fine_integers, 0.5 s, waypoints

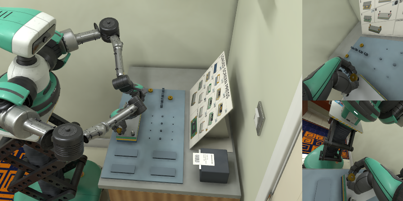R 421 -35 79, -1 0 -100, -84 54 0, 21, tips 15 29 124, 24 64 126, 6 65 126, -10 40 66, -22 39 59. L 481 154 79, -1 0 -100, -38 -93 0, 20, tips 16 -28 125, 24 -61 126, 6 -64 126, -10 -41 66, -21 -39 60. Base. Camera 680 -966 1080, -9 75 -66, 99 10 -2
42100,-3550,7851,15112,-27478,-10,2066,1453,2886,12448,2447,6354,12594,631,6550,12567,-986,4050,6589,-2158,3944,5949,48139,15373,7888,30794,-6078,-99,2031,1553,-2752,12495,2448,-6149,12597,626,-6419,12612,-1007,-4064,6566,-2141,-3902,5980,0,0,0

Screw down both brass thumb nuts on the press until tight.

42023,-3611,7766,424,-31327,106,346,1566,3974,12124,2300,5885,12385,620,5879,12269,-985,4050,6158,-2042,3944,5615,48054,15312,7834,24287,-19792,-117,321,1600,-4173,12131,2297,-5678,12408,625,-5667,12337,-1004,-4064,6090,-2019,-3903,5563,31,20,-6
